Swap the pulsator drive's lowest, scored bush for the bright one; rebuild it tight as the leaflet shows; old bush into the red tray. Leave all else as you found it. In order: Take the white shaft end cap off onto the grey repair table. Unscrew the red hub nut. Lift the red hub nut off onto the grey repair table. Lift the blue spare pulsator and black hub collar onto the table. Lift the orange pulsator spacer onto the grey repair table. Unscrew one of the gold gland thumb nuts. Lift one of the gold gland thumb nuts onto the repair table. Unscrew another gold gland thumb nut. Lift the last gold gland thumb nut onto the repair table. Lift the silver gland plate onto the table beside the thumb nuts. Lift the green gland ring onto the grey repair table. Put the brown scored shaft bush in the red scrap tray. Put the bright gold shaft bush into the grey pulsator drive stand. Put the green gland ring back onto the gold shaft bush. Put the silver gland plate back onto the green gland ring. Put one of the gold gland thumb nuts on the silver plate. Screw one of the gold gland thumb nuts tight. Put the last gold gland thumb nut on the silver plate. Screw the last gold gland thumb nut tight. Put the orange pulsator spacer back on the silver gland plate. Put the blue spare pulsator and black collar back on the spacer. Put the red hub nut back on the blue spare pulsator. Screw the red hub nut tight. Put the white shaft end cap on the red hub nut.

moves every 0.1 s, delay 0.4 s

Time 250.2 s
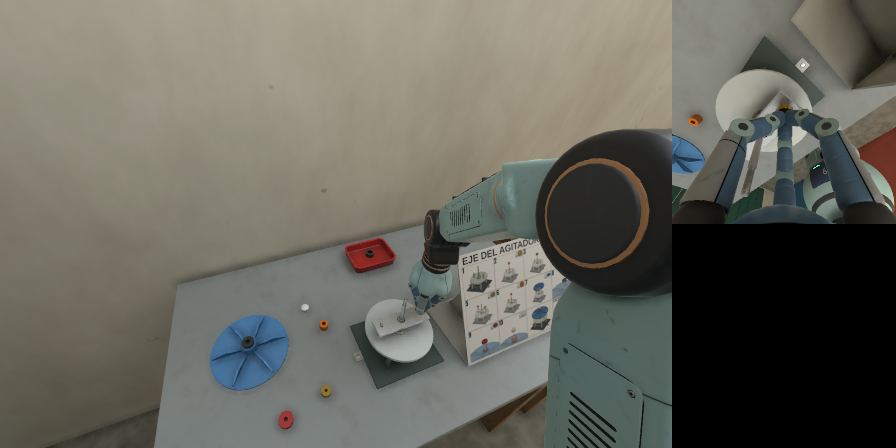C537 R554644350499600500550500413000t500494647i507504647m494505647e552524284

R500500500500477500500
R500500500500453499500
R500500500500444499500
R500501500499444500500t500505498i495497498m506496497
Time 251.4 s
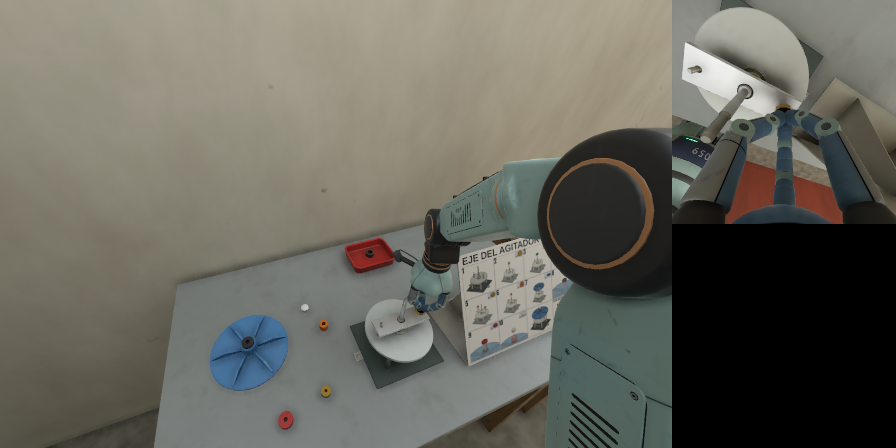C537 R554643350500600500591500542000t500494647i507505647m494505647e552524284

R500500500500444499500m505497497
R500500500500443500500
R500500500500443500500
R500501500500443499500
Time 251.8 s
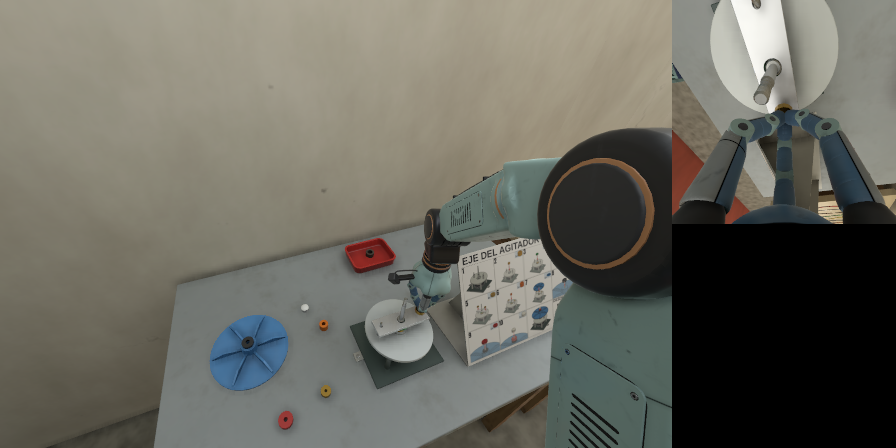C537 R554643350500600500528500596000t500494647i507504647m494505647e552524284

R500501500500444499500
R500500500499444499500i496498497
R500500500499443499500
R500500500500444500500
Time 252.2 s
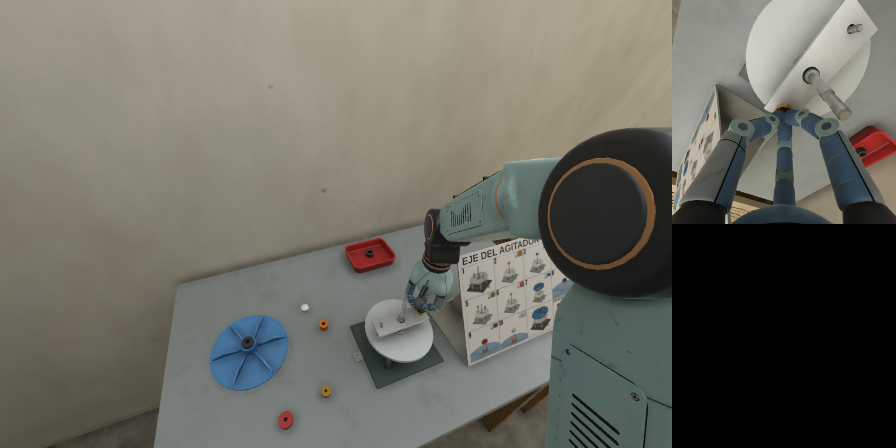C537 R554643350500600500446499584000t500494647i507504647m494505647e552524283

R500500500500443500500
R500500500500443499500
R500500500500444499500
R500501500500451500500
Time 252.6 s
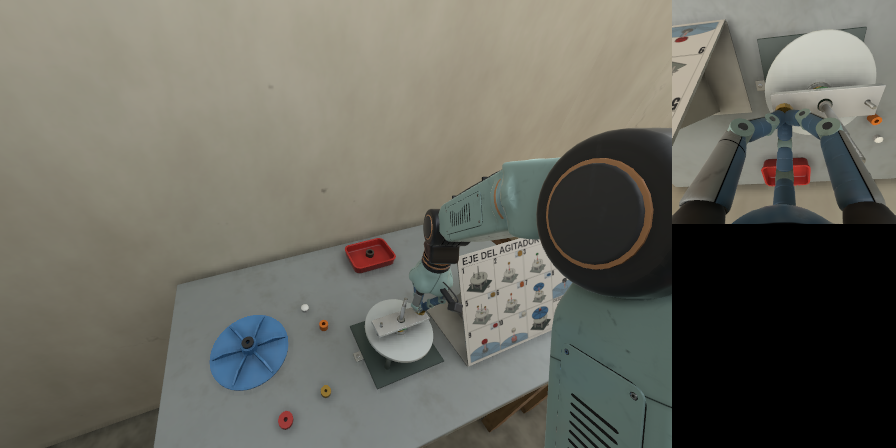C537 R554643350500600500401500516000t500494647i507505647m494505647e552524284

R500505500500490500500
R500508500500532500500t500503498
R500508499500553500500t500505497i493496497m506496497
R500508499499557501500t500506497i492495496m507494496
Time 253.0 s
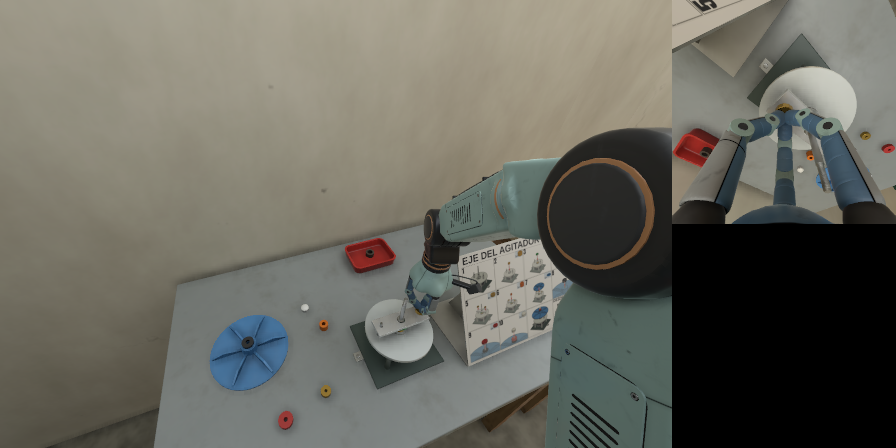C537 R554643350500600500422500438000t500494647i507505646m494505647e552524284

R500508499499558501500
R500508499500558501500t500507497
R500508499500558501500
R499508500499558501500
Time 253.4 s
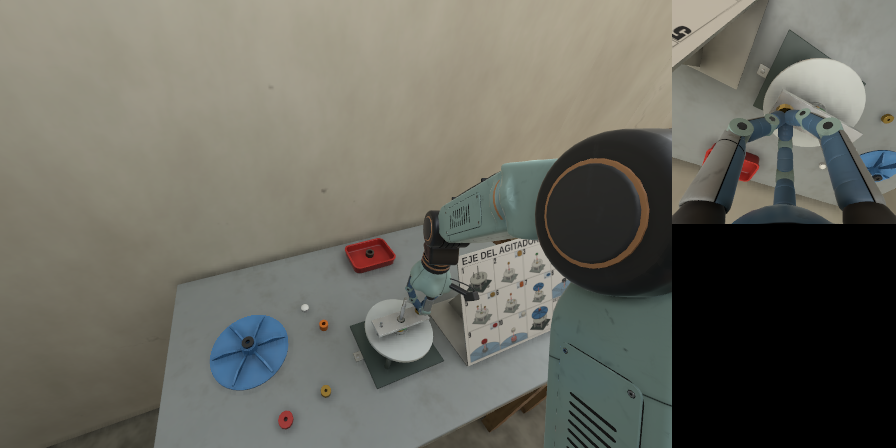C537 R554644351500600501403500477000t500494646i507504646m494505646e552524284

R499508500499558501500t500507497i492495496m508493496
R499508500500557501500
R499508500500558501500
R499508500500558501500t500508497
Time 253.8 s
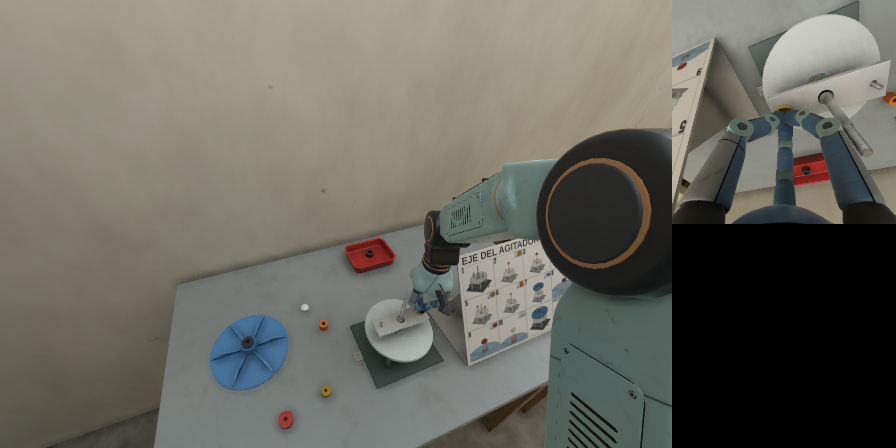C537 R554644351500600501419499558000t500494646i507504646m495505647e552524284

R499508501500558501500
R499508501500558501500
R499508501500557501500
R499508501500558501500
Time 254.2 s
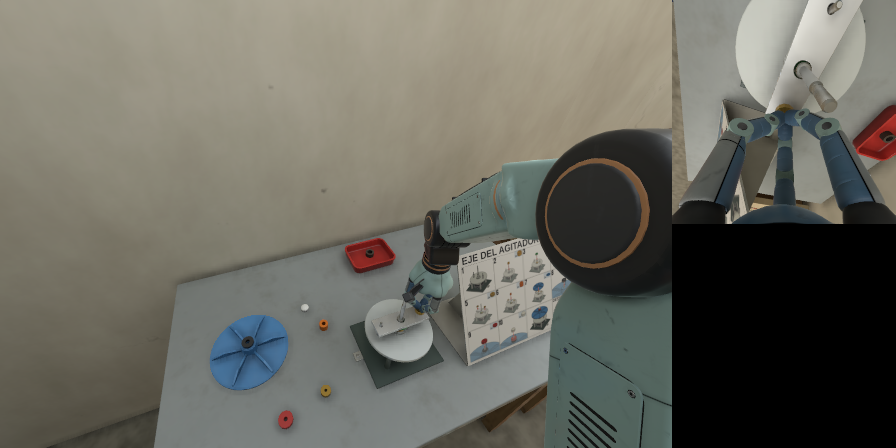C537 R554644350500600500490500599000t500494647i507504647m495505647e552524285

R500508501500558501500
R500508502500557500500
R500508502500558500500
R500508501501559500500
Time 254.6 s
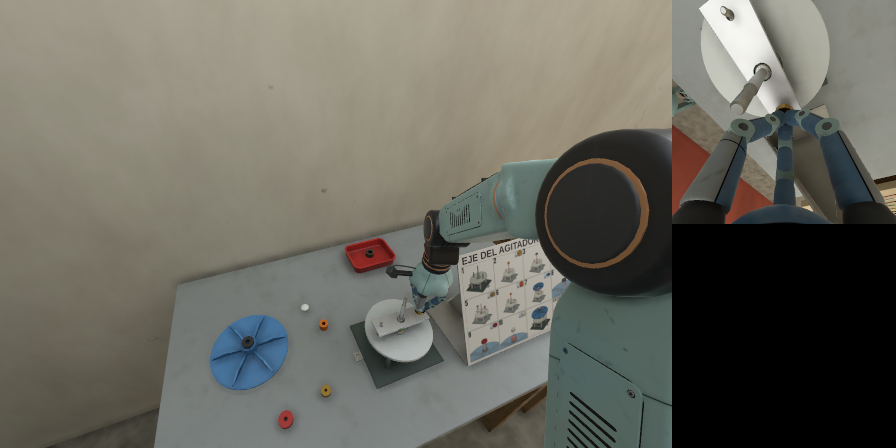C537 R554644350500600500568500573000t500494647i507504647m495505647e552524285

R500508501501558500500
R501508501500557500500
R501508501500558500500
R501507501500554500500
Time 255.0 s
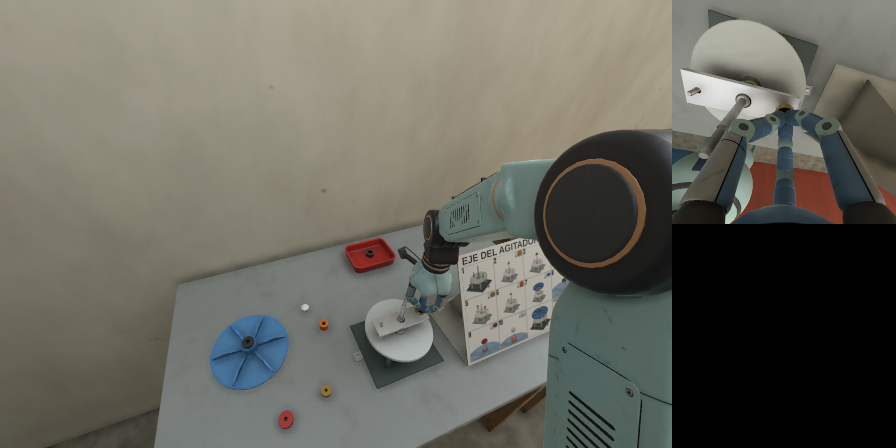C537 R554644350500600500600500497000t500494647i507504647m495505647e552525285

R501503501500535500500
R501499500500514500500
R501499500
R500499500
